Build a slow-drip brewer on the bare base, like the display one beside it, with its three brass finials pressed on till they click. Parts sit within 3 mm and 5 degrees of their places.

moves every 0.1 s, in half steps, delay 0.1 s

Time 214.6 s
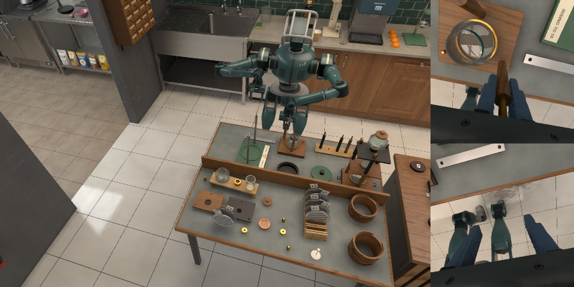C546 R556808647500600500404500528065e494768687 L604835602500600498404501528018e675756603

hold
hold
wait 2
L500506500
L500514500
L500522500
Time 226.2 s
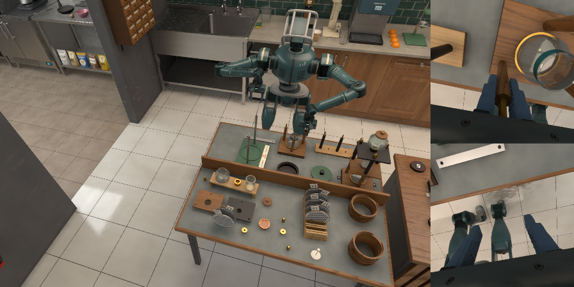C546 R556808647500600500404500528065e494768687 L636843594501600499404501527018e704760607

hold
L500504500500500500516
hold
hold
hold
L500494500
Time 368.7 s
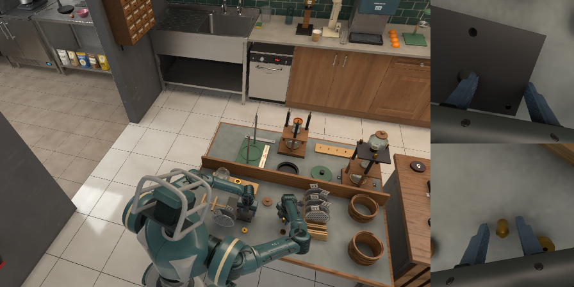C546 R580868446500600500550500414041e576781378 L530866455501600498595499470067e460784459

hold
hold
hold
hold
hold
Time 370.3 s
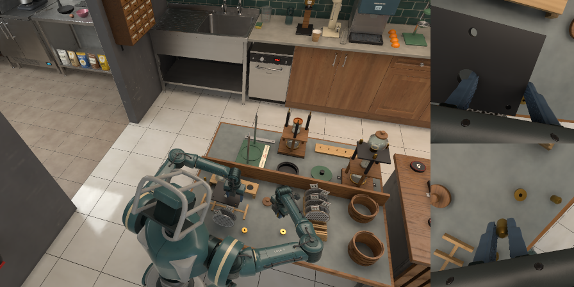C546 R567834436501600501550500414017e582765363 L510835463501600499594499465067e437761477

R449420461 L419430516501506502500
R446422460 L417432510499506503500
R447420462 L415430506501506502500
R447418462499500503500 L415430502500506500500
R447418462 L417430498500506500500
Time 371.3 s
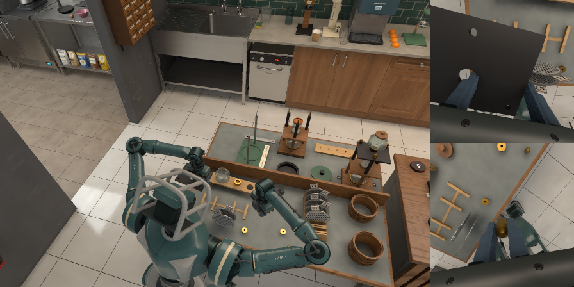C546 R538788414500600501550500414017e581746353 L463795465501600500589500454067e386742477

R468452477 L426438477498506501500e430486469
R477468486 L436446478498506501500
R490484494 L452458482
L468472489
L485486495
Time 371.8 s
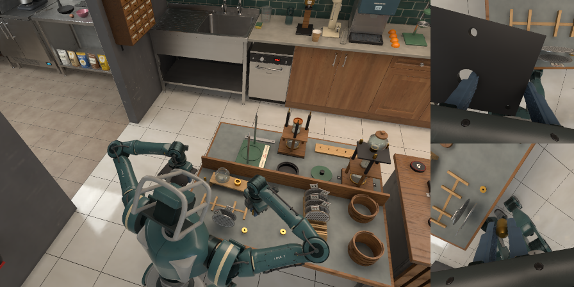C546 R532779409500600500550500414017e580743354 L446781459501600500587499451067e372740471

L496494498
hold
hold
L500500500 B500500501
B499502505
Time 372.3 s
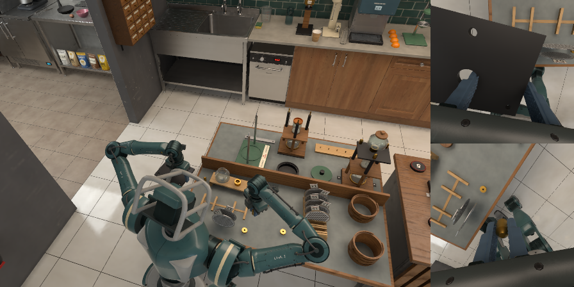C546 R532779409500600500550500414017e580743354 L445780459500600500587500451067e372740471

B496506514
B493511524
R497498499 B490515534
B487519543
B484523552
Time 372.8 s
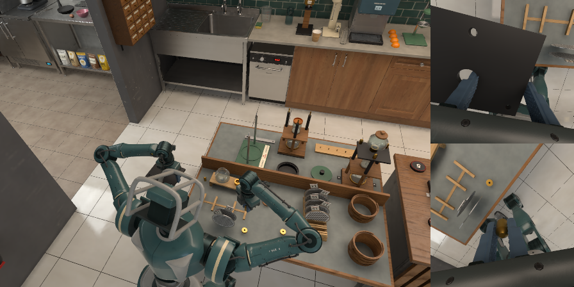C546 R522779416500600500557500418017e575743362 L431780457500600500591500458067e360740465

B482526559
B480528565
B478530571
B477532575
B476533578
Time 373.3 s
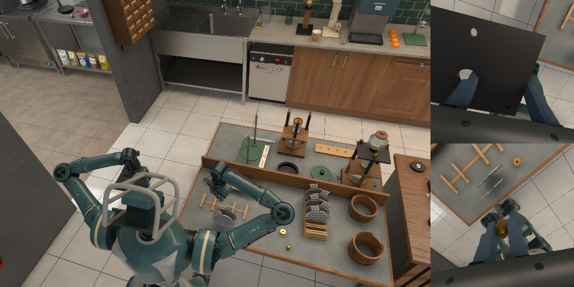C546 R490779429500600500575500434017e556743389 L392780447500600500598500481067e322740439

B475534580
L500498500500502502500 B475534580
B475533579
B476533577
B477532574
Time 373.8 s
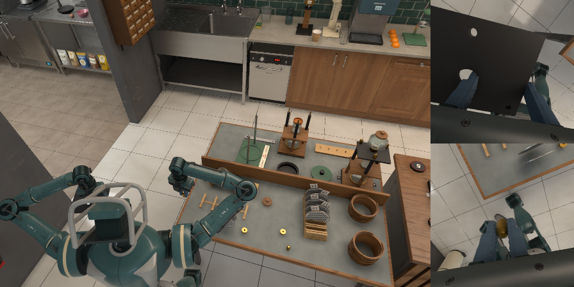C546 R447779433500600500592500460017e522743415 L348780422500600500599500511067e285740394

B479529569
B481527563
B483524556
B485521549
B488517540
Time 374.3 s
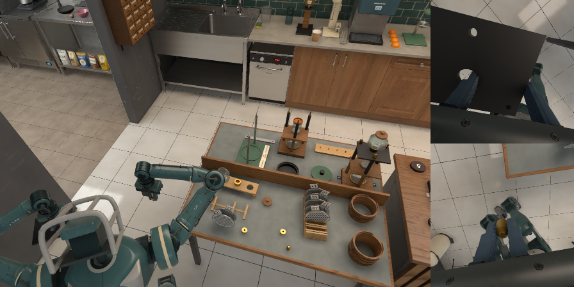C546 R413779428500600500599500483017e489743428 L319780393500600500594500534067e264740348

B491514531
B494509521
B497505511
R502500501
hold
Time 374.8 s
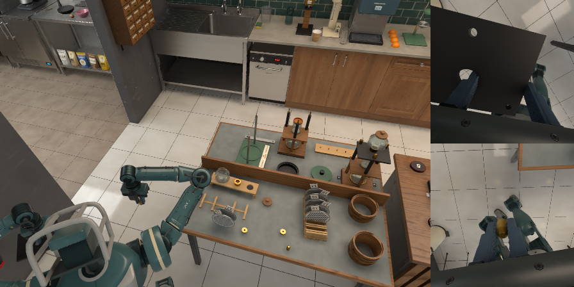C546 R401779423500600500600500492017e474743431 L311780380500600500591500542067e259740328

hold
hold
hold
B501500500
B503500498
B506501497
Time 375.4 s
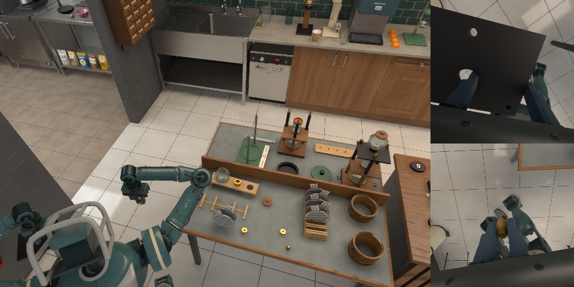C546 R401779424500600500600500492017e474743431 L311780381500600500591500542067e259740328

B510502495
B514502493
B517502491
B520502490
B524503489
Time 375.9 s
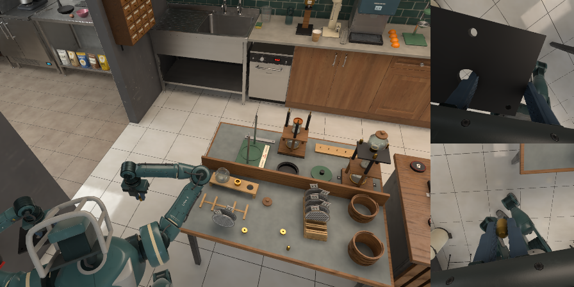C546 R400779430500600500599500489017e473743436 L308780390500600500592500539067e255740339

B527504487
B530504485
B533504483
B537504482
B540505481
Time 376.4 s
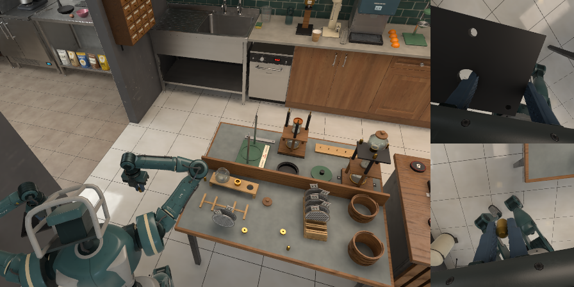C546 R397779442500600500599500484017e470743443 L303780407500600500594500535067e248740356

B542505479
B545505478
B548505476
B551506475
B553506474
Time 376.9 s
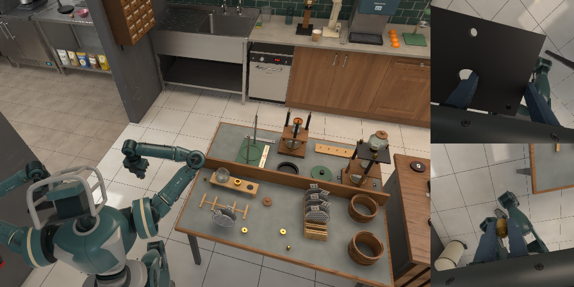C546 R394779463500600500597500475017e467743457 L298780435500600500596500527067e239740388

B555506473
B558506471
B560507470
B562507469
B564507468
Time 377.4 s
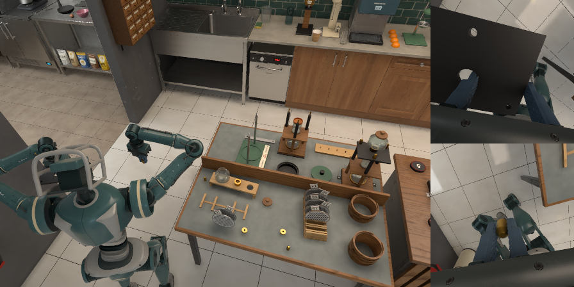C546 R392779492500600500593500464017e464743478 L293780476500600500599500515067e229740440

B566507468
B568507467
B569507466
B570507465
B572508465
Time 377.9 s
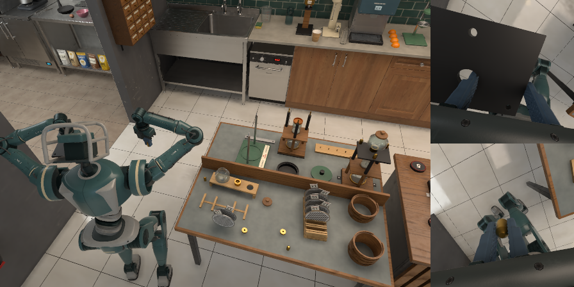C546 R393779520500600500588500453017e463743496 L294780515500600500600500503067e225740481

B573508464
B574508463
B574507463
B575507463
B575508463
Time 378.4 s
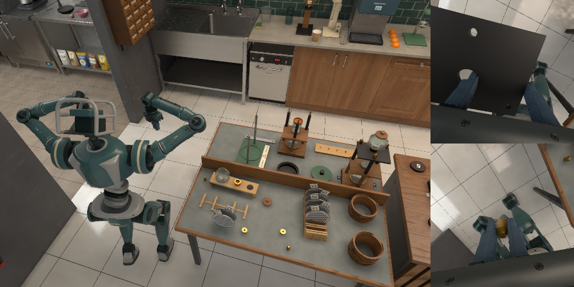C546 R400779552500600500581500442017e465743519 L300780562500600500599500490067e228740538

B576508463
B576508463
B576508463
B575508462
B575508462
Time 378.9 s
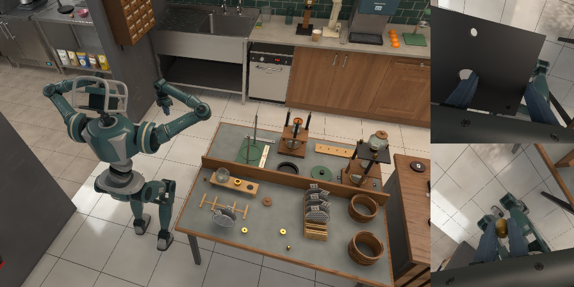C546 R411779585500600500572500431017e471743543 L314780609500600500597500476067e239740595

B575507463
B574507464
B573508464
B572508464
B571507465
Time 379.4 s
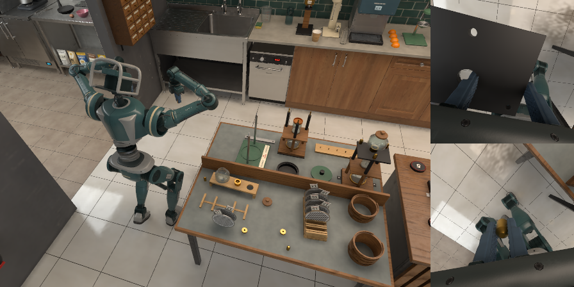C546 R426779615500600500562500421017e480743565 L333780652500600500593500462067e257740649

B570507466
B569507466
B567507467
B565507468
B563507469
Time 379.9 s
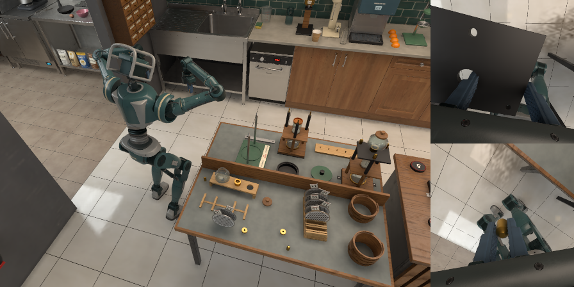C546 R444779641500600500551500414017e491743585 L357780690500600500587500451067e281740697

B561507469
B559507471
B557507472
B555506473
B552506474
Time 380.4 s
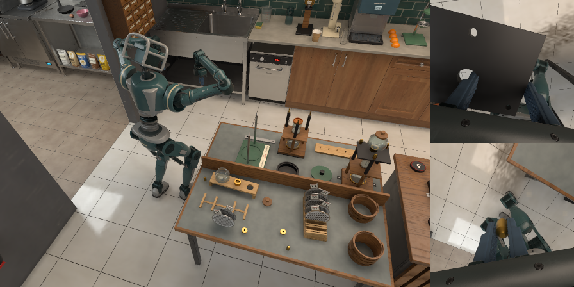C546 R462779662500600500541500409017e502743600 L381780720500600500581500441067e307740736

B549505476
B547505477
B544505478
B541505479
B538505481
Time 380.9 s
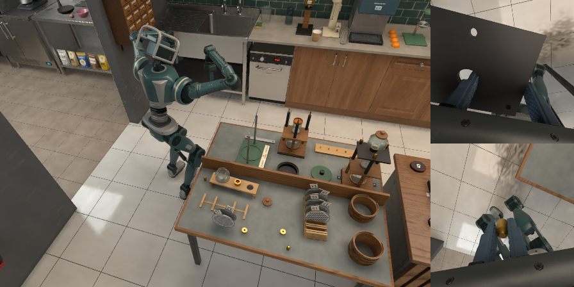C546 R478779676500600500533500405017e513743612 L402780742500600500575500434067e331740765

B535505483
B532504485
B529503486
B526503487
B522503489
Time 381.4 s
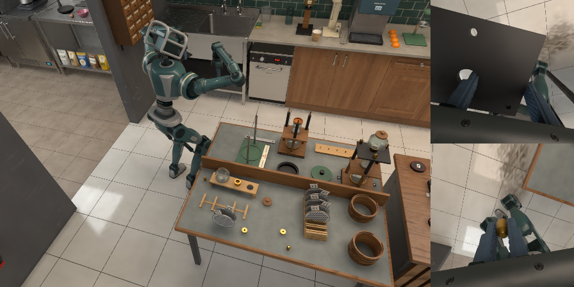C546 R489779686500600500527500404017e521743619 L418780755500600500571500430067e349740784

B519503491
B515502492
B512501494
B509501496
B505501497
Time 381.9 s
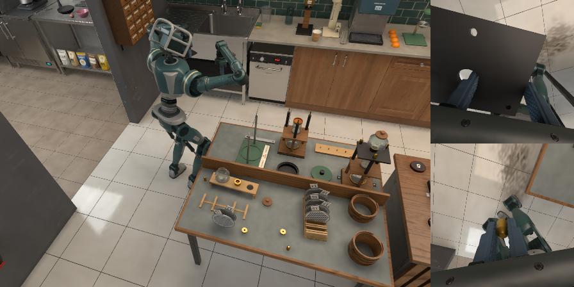C546 R495779690500600500524500403017e525743623 L426780762500600500569500428067e359740793

hold
hold
hold
hold
hold
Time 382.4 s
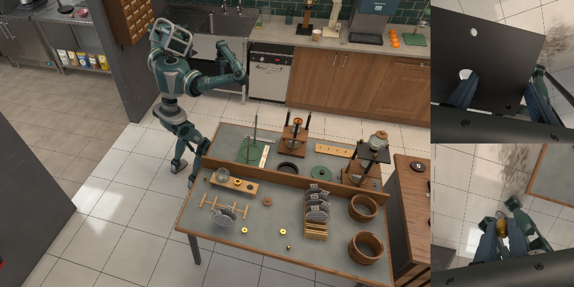C546 R496779690500600500523500403017e526743623 L427780762500600500569500427067e360740795

B501500499
B503502495
B506503490
B510505484
B513507479
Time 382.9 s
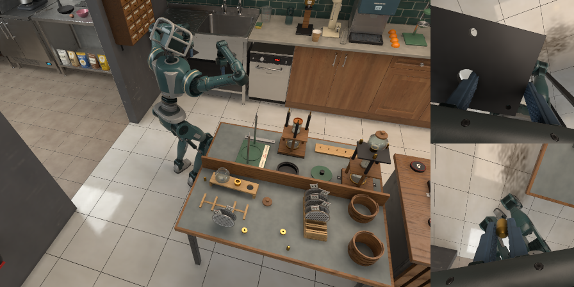C546 R497779690500600500521500402017e525743623 L429780764500600500567500426067e362740797

B516508474
B519509470
B523511465
B526512460
B528513455
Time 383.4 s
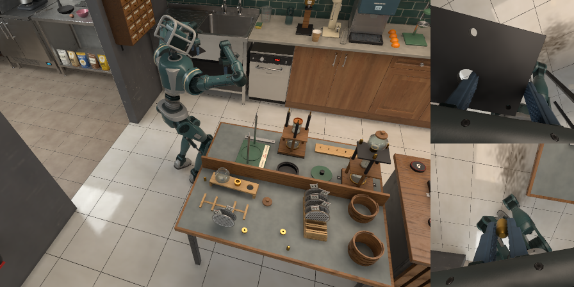C546 R502779690500600500510500401017e524743620 L444780771500600500558500419067e379740810

B531514451
B534516447
B536517443
B538517439
B541518435
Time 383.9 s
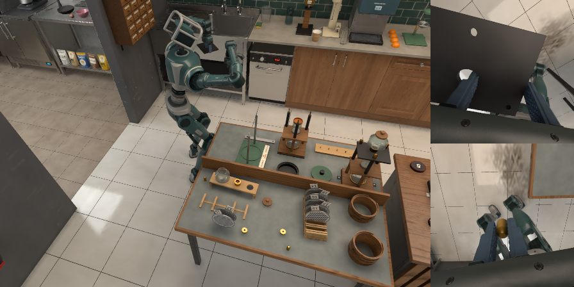C546 R512779689500600500490500400017e519743616 L471780780500600500541500409067e414740830

B543519432
B545520429
B547521427
B549521424
B551522422
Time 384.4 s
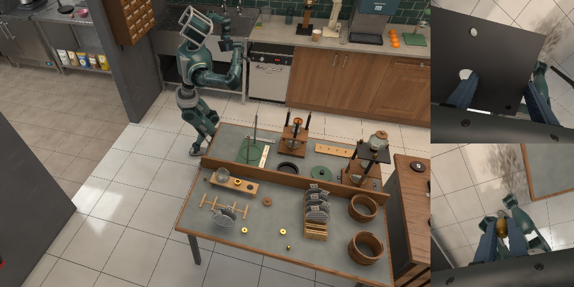C546 R526779683500600500462500408017e510743611 L513780782500600500512500401067e478740847

B552522419
B553522418
B553523416
B554523415
B555523415
